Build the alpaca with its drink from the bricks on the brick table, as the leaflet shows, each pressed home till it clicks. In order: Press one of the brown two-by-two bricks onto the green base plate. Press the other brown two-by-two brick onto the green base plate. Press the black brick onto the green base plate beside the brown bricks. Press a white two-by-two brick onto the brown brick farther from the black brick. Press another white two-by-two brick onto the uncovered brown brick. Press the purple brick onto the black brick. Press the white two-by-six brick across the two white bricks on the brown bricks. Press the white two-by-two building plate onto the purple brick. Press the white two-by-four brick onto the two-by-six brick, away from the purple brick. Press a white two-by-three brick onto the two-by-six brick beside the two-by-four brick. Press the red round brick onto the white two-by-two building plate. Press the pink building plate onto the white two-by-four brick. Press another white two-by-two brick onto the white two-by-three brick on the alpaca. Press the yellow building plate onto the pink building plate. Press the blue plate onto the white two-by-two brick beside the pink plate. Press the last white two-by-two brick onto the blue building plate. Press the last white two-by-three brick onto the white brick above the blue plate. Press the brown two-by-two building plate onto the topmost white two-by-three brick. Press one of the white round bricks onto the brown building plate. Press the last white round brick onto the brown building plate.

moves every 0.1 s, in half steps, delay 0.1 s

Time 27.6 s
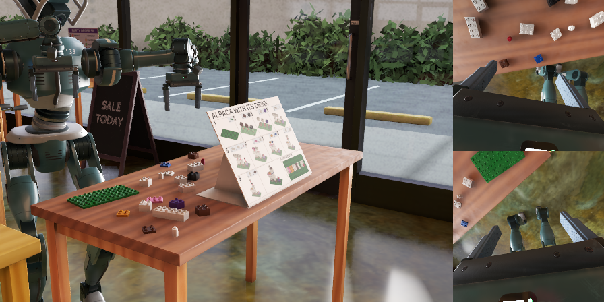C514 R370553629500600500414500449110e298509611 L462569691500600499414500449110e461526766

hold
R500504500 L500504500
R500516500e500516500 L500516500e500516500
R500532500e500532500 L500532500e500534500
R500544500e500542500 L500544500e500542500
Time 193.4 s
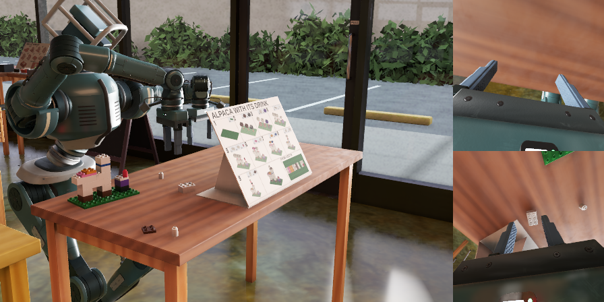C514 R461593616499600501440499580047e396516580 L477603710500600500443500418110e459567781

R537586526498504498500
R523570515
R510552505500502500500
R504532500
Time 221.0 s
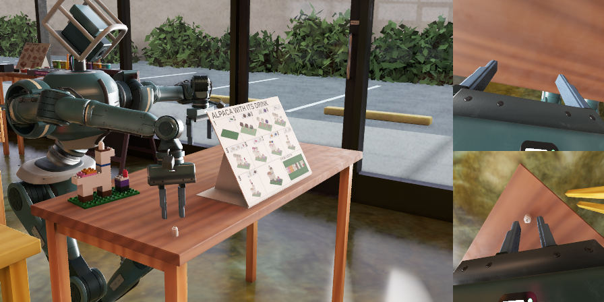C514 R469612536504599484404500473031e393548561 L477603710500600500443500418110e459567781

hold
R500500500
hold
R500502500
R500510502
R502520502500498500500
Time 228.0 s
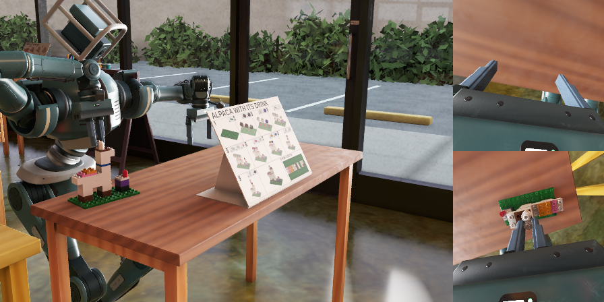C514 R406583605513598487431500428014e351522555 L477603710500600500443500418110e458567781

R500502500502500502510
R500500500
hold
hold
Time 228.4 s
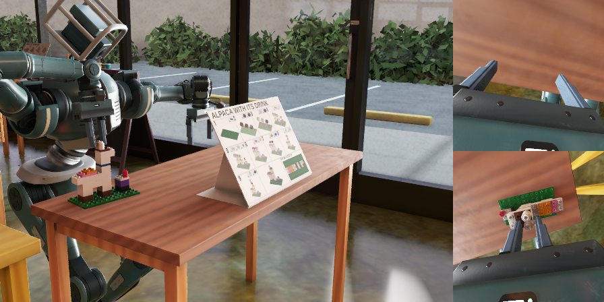C514 R406584605512599488431499428024e351522555 L477603710500600500443500418110e459567781

hold
hold
R500492500
R500480500500500500540
R500462500500500500540
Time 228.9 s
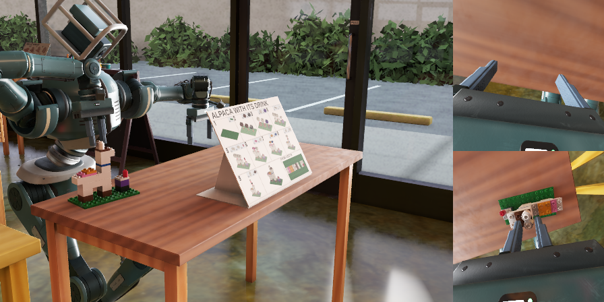C514 R406582605512599488431499428025e351522555 L477603710500600500443500418110e459567781

R500448500500500500540
R500442500e487480513
R500444500
R500456500
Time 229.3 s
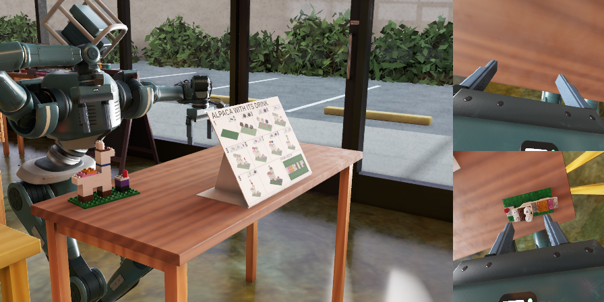C514 R406571605512599488431499428061e348519557 L477603710500600500443500418110e459567781

R500476500
R500488500
hold
hold
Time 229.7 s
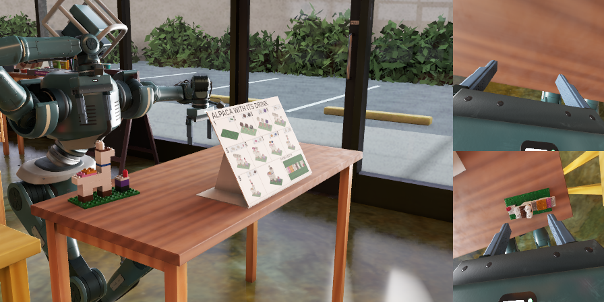C514 R406566605512599488431499428070e347517558 L477603710500600500443500418110e459567781

hold
hold
hold
hold
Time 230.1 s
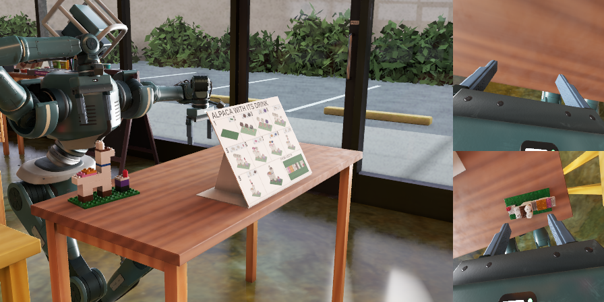C514 R406566605512599488431499428070e347517558 L477603710500600500443500418110e459567781

hold
hold
hold
hold
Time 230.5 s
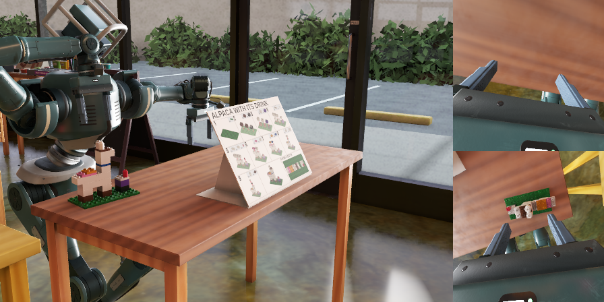C514 R406566605512599488431499428070e347517558 L477603710500600500443500418110e459567781

done
